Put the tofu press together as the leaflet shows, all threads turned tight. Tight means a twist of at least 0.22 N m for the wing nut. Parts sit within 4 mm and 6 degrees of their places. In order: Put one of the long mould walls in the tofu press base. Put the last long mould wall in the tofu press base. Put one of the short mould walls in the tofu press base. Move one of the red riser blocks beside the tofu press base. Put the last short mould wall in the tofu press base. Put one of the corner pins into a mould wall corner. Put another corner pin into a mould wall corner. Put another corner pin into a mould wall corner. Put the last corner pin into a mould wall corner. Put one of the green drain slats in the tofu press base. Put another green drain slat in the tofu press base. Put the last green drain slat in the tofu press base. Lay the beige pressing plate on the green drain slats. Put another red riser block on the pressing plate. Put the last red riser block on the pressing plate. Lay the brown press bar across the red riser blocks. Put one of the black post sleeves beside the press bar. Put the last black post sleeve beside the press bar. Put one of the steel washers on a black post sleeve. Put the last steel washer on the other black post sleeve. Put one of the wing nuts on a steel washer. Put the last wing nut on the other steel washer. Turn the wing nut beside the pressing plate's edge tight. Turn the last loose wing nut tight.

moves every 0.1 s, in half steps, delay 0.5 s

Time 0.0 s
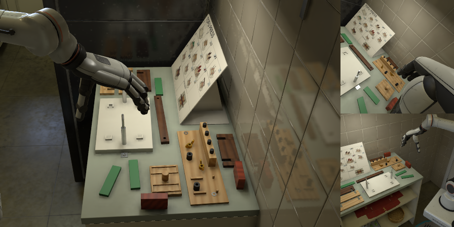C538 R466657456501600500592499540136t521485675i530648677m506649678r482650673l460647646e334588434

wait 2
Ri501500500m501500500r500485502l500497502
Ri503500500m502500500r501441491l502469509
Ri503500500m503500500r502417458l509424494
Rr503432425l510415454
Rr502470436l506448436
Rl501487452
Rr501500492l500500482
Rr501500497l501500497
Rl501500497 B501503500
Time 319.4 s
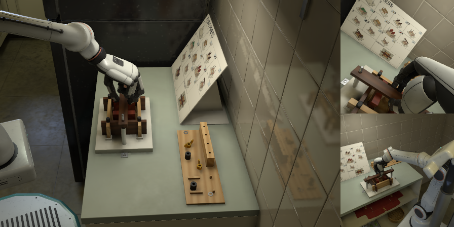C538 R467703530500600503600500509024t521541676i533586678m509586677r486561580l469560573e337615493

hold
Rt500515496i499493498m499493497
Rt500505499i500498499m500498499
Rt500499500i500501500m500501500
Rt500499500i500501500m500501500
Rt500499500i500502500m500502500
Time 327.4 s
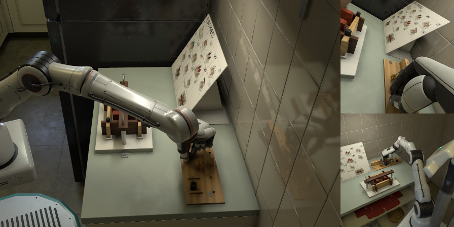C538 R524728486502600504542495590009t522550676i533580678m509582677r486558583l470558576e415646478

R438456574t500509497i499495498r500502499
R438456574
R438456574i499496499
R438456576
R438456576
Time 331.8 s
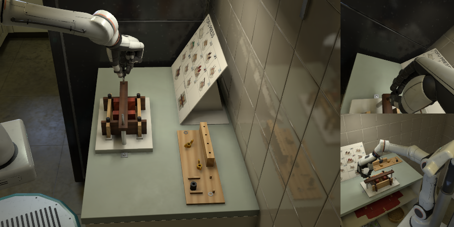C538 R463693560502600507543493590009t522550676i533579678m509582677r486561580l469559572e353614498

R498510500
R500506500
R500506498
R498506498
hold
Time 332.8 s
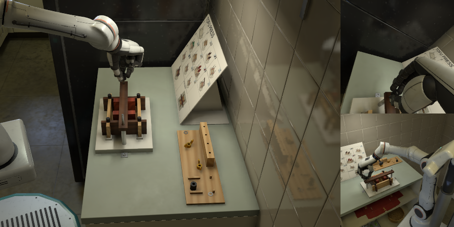C538 R463698560502600507543493590009t522550676i533579678m508582677r486561580l469559572e354614498

R500518498
R498516500
R498512500
R500508498
hold
hold
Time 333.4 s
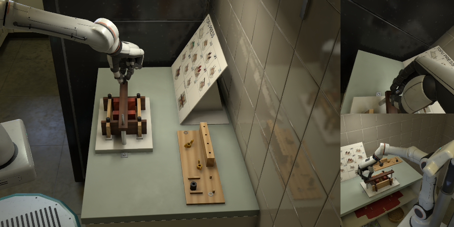C538 R463700560502600507543493590009t522550676i533579678m508582677r486561580l469559572e355614498

hold
R498500500t500504499i500498499m500498499
Rt500499500i500499500m500499500
Ri500501500m500501500
Rt500498500i500502500m500502500
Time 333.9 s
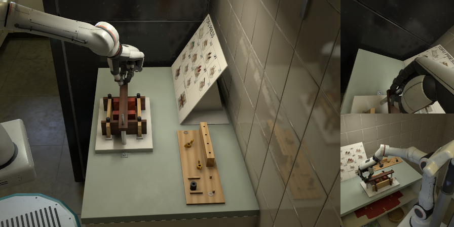C538 R463703560502600507543493590009t522550676i533579678m508582677r486561580l469559572e356614498

Rt500498500i500503500m500503500
Rt500497500i500503500m500503500
Rt500493500i500508500m500506500r500497504l501498503
R500500498t500492501r500496505l501496505
Rt500492501r500497509l501498507
Rt499493501r500499507l500499505
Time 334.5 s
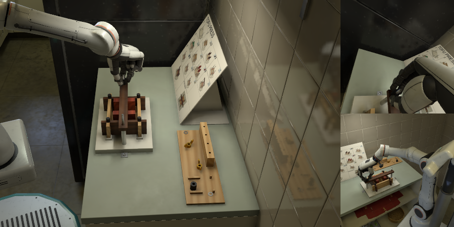C538 R463703560502600507543493590012t522549676i534581678m508583677r486561580l469559572e355614498

Rr500500506
Rr500500503l500500502
Rr500500503l501500502
Rr500500503l501500502
Rl501500502
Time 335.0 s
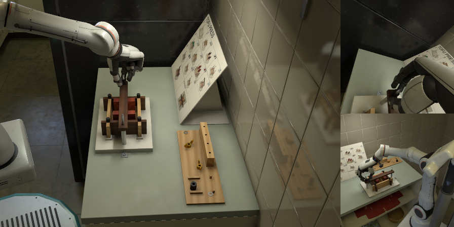C538 R463703560502600507543493590025t522543676i534589678m508590677r486557586l470556578e356614498

R498488498t499497501l500500502
R498466498
R506440490t500498500i500504500m501504500
R514426476500504500500t501501500
R528444452500508500500t501502499
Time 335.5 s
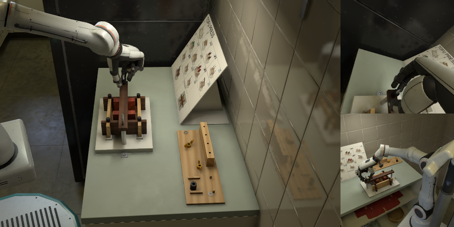C538 R463703560502600507543493590028t521540676i534590678m508590677r486557594l470556583e356614498

R542486426500510500500t500502500
R553518410498512500500t500501500
R555528404498512500500
R555528404498512500500
R555530406498514500500
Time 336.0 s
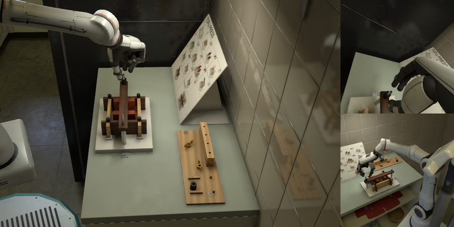C538 R465690556502600507544493589034t521538677i534593678m509594677r486557594l469556584e354614498

R553528408498514500500
R553526406498514500500
R553528406498514500500
R553528406498512498500
R553528408498512498500
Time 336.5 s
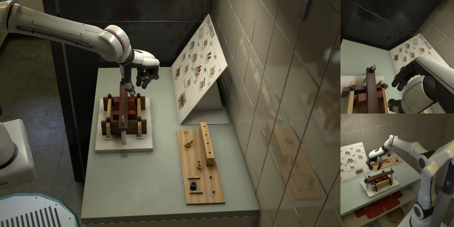C538 R480695532503600506554494584033t521539677i534594678m509594677r486557594l469556584e361615497

R555528406498514498500
R555526408496514498500
R555526406496514498500
R553526408498514498500
R553528408498514498500
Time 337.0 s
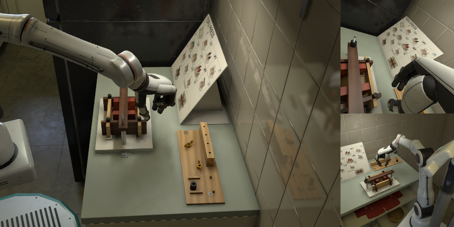C538 R494702507503600505564494577033t521539677i534594678m509594677r486557594l469556584e374618493

R553526408498514498500
R553526408498512498500
R553526410498512498500
R551526414498514498500
R542524428496512498500
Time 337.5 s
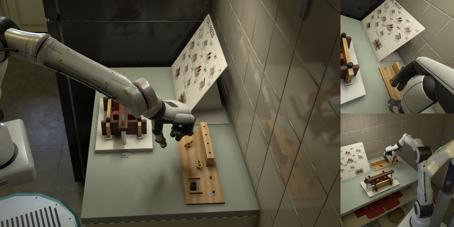C538 R510710481503600504573495568033t521539677i534594678m509594677r486557594l469556584e389624484

R528524450
R514518476498504498500
R504508492
hold
hold
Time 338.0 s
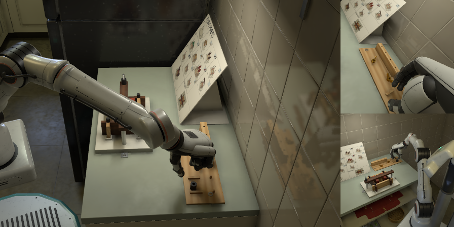C538 R524717457503600503581495559033t521539677i534594678m509594677r486557594l469556584e404637473

hold
hold
hold
R496496504
hold
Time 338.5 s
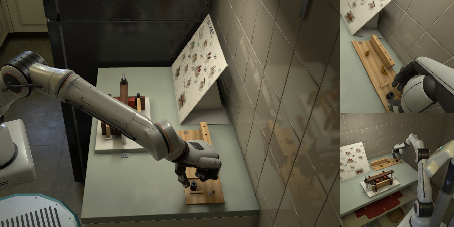C538 R527721452504600503582496557033t521539677i534594678m509594677r486557594l469556584e408641470

hold
R498496502
hold
R498500502
R496516500
R496532500
R498532498
R498522500
R496510502
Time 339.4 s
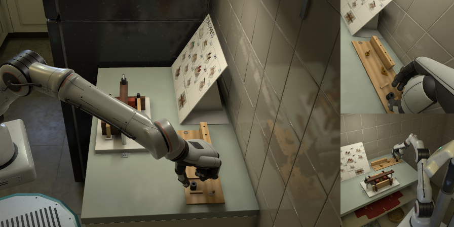C538 R527721452504600502582496557033t521539677i534594678m509594677r486557594l469556584e407641470

hold
R498496500
Rt500503500i500498500m500498501
Rt500505500i500495500m500496501
Rt500505500m500495500
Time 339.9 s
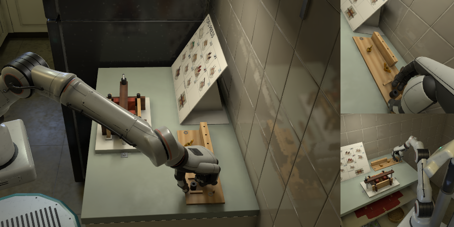C538 R527727452504600502582496557033t521539677i534594678m509594677r486557594l469556584e408642469

Rt500505500i500495500m500494500
Rt500505500i500495500m500494500
Rt500505500i500495500m500495500
Rt499500500i500495500m500494500
Ri500495500m500494500
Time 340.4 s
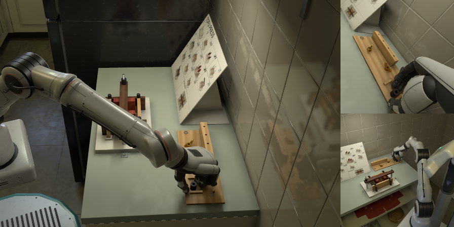C538 R527728452504600502582496557029t521542677i534591678m509592678r486557594l469556584e408642469

Ri500495500m500494500
Rt500499500i500495500m500494500
Ri500495500m499499500
Ri500494500
Rt500507498i499499499m500497498r500500499
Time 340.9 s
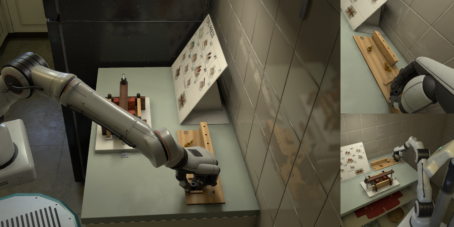C538 R527728452504600502582496557014t522548677i534583678m509583678r486557594l469556584e408642470

Rt501511497i499498498m500494497r500500496l501500497
Rt501508499i499500499m500496499l501501496
Rt501508499i499497499r500500496
Rt500508498m500495498r500500496l501501497
Ri499495498r500500496l501501497
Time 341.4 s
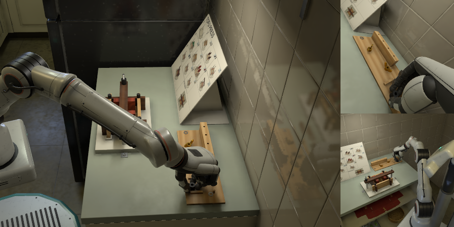C538 R527728452504600502582496557012t521544677i534577679m509578679r486557594l469556584e408642470

Rr500501496l500501497
R496496502r500501496l500501497
R490480508t500509498i499497499m499495498r499501496l500501497
R480460516500498498500
R460448534500496498500r499501497l500501497
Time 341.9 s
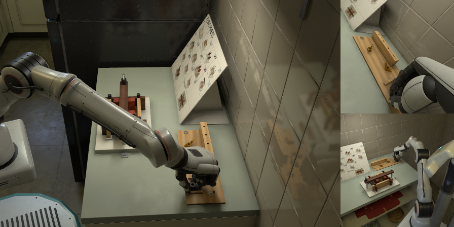C538 R527728452504600502582496557009t522547677i534578678m509578679r486557589l470557580e408642469

R440448550500494500500
R428446560500494502500r500502498
R424444562500494502500t501510497i499496498m500494497l500500499
R424444562500492502500t501511497i499495498r500502499
R426444562500492502500t501512497m500493497
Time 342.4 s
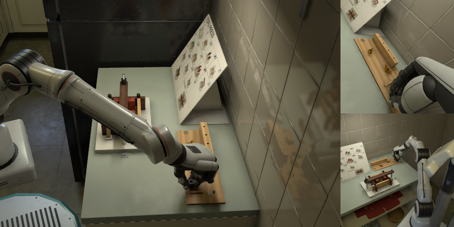C538 R525724454504600502582495557009t521547677i533578678m509577678r486558583l469559575e406639471

R426444562502494502500t500512497
R424444562502494504500
R426444560500492504500m499493497
R426444562500492504500
R426446562502492502500
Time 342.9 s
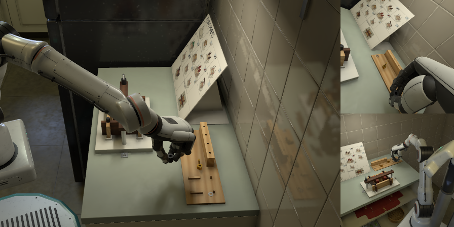C538 R507710468505600502579495562009t522547677i533578678m509577678r486560580l469559572e387624481

R426448562502494502500
R428454560502494504500
R432466556502494504500
R454498538
R478524518
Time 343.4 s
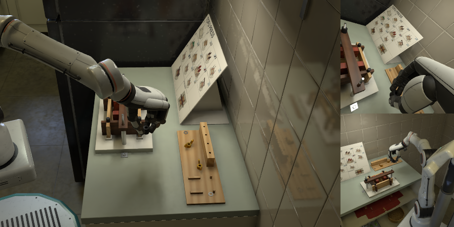C538 R487695484505600501575495566008t522548677i534578678m509577678r486561580l469559572e366616491

R494524506502498504500
Rt500509497i499496499m500494497
R500500500t499508498i499497499
hold
Rm499495498
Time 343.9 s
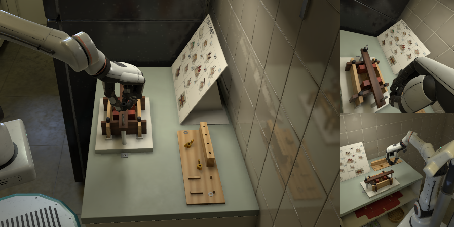C538 R469686499505600502572495570008t522548677i534578678m509577678r486561580l469559572e347614498

hold
R500500498
hold
R500500498
hold
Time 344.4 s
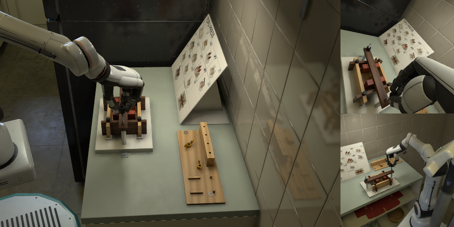C538 R469689499503600503571496570009t521547677i533578678m509577678r486561580l469559572e348614497

hold
hold
R500504502496500500500
R500508504494500500500
R500508504496500500500
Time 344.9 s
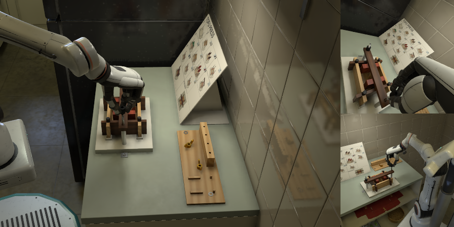C538 R469690499503600503571496570009t521547677i533578678m509577678r486561580l469559572e348614497

R500506500
R498506500
R498506500
R500504500
R500504500
hold
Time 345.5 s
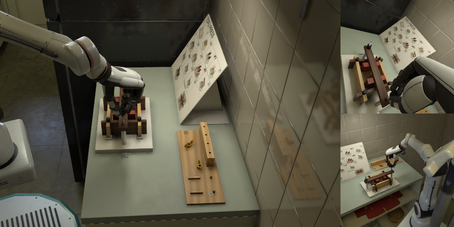C538 R469691500503600500571498570009t521547677i533578678m509577678r486561580l469559572e348614497

R498500500
hold
hold
R500508500
R500514500
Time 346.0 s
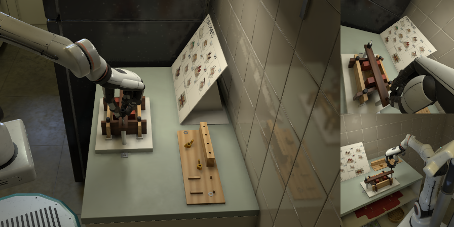C538 R469693499503600500571498570009t521547677i533578678m509577678r486561580l469559572e348614497

R498516500
R498512500
R500510500
R500508500
R498506500
R498506500
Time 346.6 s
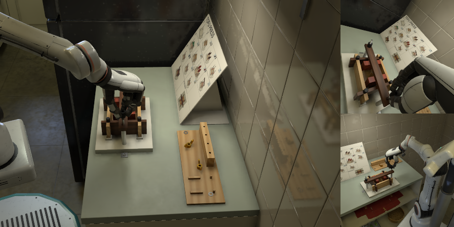C538 R469694499503600500571498570009t521547677i533578678m509577678r486561580l469559572e348614497

Ri500497499m500494497
Rt500510497m500493497
Rt500511497i500496499
Rt500512497i499496499m499493497
hold
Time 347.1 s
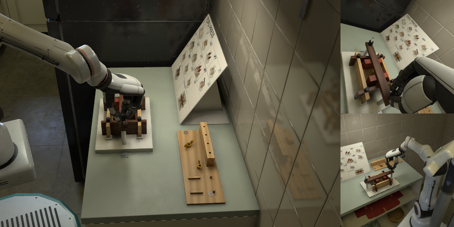C538 R469697500503600500571498570009t521547677i533578678m509577678r486561580l469559572e348614497

R500502498
R500502496
R500502496
Rt500507498i499498499m500494497
R502498500
hold
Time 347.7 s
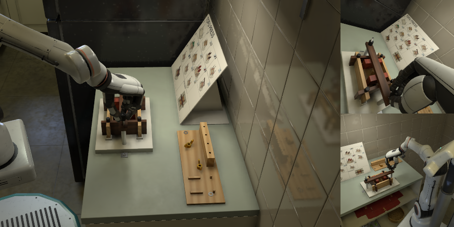C538 R469697499503600500571498570008t521548677i534577678m508577678r486561580l469559572e348614497

R502498502t499508498
R502498504t499510497i500497499
R500498504t499511497i500496499
R498498504t499512496i499496499m500494497
R496498504
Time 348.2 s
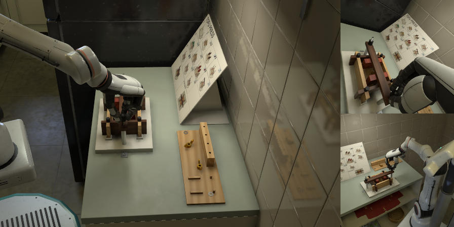C538 R469698499503600500571498570009t522547677i534578678m508576678r486561580l469559572e349614497

R496500502i499497499
R496500500t501512497
R496498498
R498498496
hold
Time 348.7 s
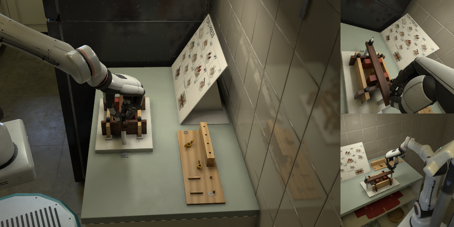C538 R469698500503600500571498570008t521547677i534577678m509576678r486561580l469559572e349614497

R500500500
R502500502
Rt500509498
R500500500t500508498i499498499m500494497
hold
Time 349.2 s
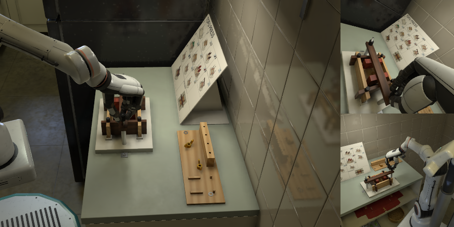C538 R469698499503600500571498570008t521548676i534578678m509577678r486561580l469559572e348614497

hold
R498508500
R498514500
R500516500
R500516500
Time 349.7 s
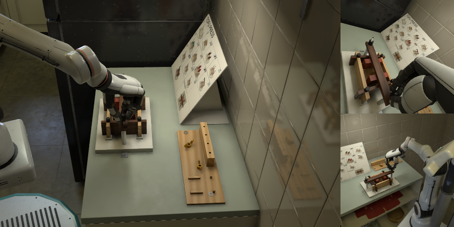C538 R469698499503600500571498570009t521547677i534578678m509577678r486561580l469559572e349614497

R498514500
R498510500
Ri500497499
Rt500509497
Rt500510497
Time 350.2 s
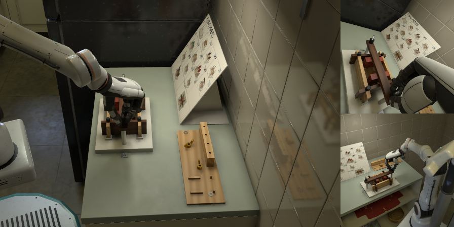C538 R469701499503600500571498570009t521547677i534578678m509577678r486561580l469559572e349614497

Ri499497499
Rt500507498i499498499m499495498
Rt500502500i500499500m500498500
Rt500499500i500501500m500501500
Rt500499500i500501500m500501500
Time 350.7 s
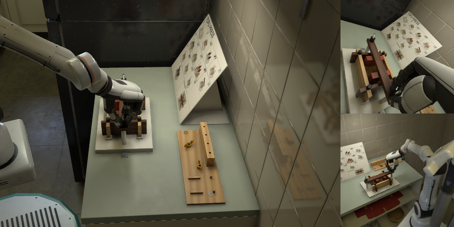C538 R469703499503600500571498570009t521547676i534578678m509577678r486561580l469559572e350614497

Rt500498500i500502500m500502500
Rt500498500i500503500m500503500
Rt500495500i500507500m500508500r500499502l500499502
Rt500495500i500510500m500511499r500498506
Rt500498500r500498505l501497507
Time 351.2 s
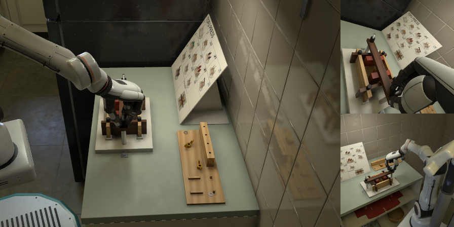C538 R469703499503600500571498570011t521546677i534578678m509578678r486561580l469559572e350614497

Rt500501500r500498510l501499504
Rt500503500r500499507l501498507
Ri499500500r500499506l501499506
Rr500500503l501498504
Rl501500502
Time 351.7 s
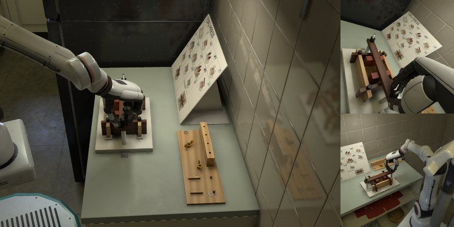C538 R469703499503600500571498570026t521540677i534588678m509588678r486559584l468558574e350614497

hold
R500496500l500500501
R500476500l500500501
R498454500
R498446500
R500452500
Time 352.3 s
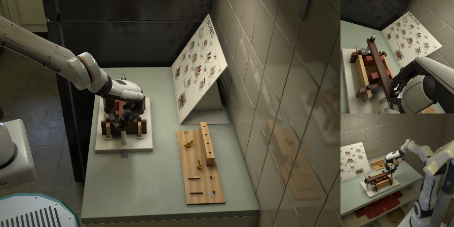C538 R469703499503600500571498570026t521543677i533590678m509590677r486557593l470555584e350614497

R500472500
hold
hold
hold
hold
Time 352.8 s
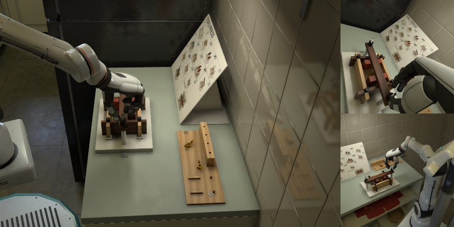C538 R469695499503600500571498570026t521543677i533590678m509590677r486557594l470555585e348614497

Rt500498500i500503501m500499500
Rt500486503i499518504m499491494
Rt500466503i495535503m498474467
Rt501454500i491547498m499473444
Rt500458496i491537495m501486442
Rt500474495i493522495m502498470
Rm501499489
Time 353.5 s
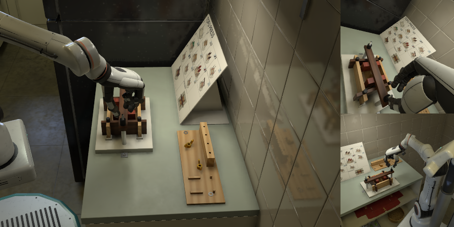C538 R469691499503600500571498570028t521542677i533592679m509590677r486557594l470555585e347614497

Rm500500495
hold
R508502494500506500500t501507502i500495502m500501497
R522508482500518500500t501512502i500489502
R540518470500532500500t500512501
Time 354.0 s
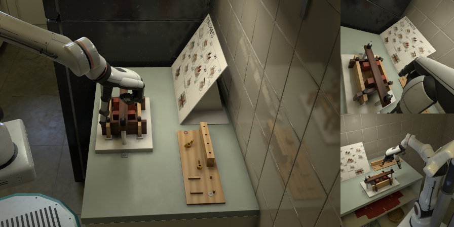C538 R469691499503600500571498570098t521485675i522648676m509561611r486557594l470555585e347614497

R556526456500544500500t500511500i500490500
R566530448500554500500t500509500i500489500
R570532446498558498500t500510500i500489500
R570532446498558498500t500510500i500489500
R570530446498556498500t500509500i500489500
